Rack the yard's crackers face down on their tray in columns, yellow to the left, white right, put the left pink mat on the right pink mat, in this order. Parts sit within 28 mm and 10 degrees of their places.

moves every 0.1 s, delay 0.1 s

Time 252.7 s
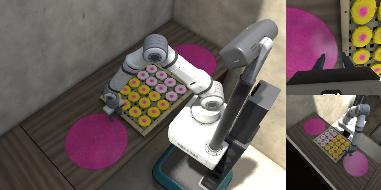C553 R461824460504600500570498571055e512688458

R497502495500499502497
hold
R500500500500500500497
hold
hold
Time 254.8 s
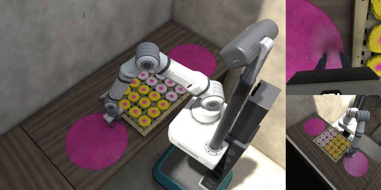C553 R459838456500600500568500573043e504696456

hold
R500504500500500500491
hold
R500504500500500500491
hold
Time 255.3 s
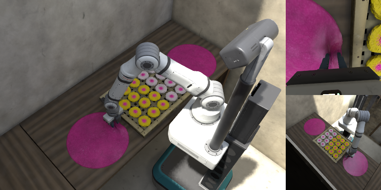C553 R459838456500600500568500573022e504696456

R501504500500500500492
hold
R501504500500500500496
hold
R501504500500500499497
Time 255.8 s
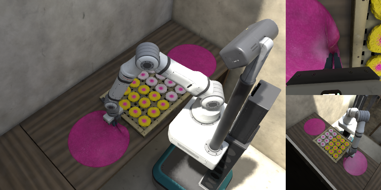C553 R459838456500600500568500573005e504696456

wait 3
R500504500500500500497
hold
hold
R500500500
R501494500
R501482500
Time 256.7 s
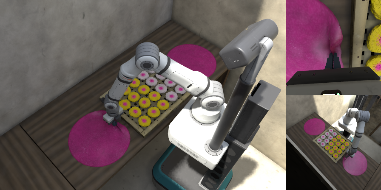C553 R459838456500600500568500573002e504696456

R501470500
R501462501
R501457501
R503452502
R505450504
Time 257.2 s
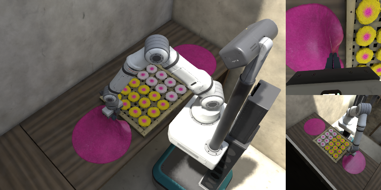C553 R459820457500600500568500573002e513686456

R508450508
R512452513
R520459520
R527468527
R532480532
